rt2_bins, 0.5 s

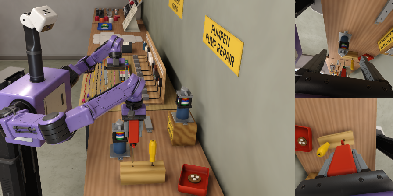R 522 -102 237, 0 -1 -100, -95 -33 0, 46. L 328 278 285, 19 -53 -83, 94 33 0, 93. Base. Camera 810 -1220 938, -19 89 -43, 97 22 4

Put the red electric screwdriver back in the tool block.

0 129 128 98 126 128 128 157 128 128 128 128 128 128 3 128 128 128
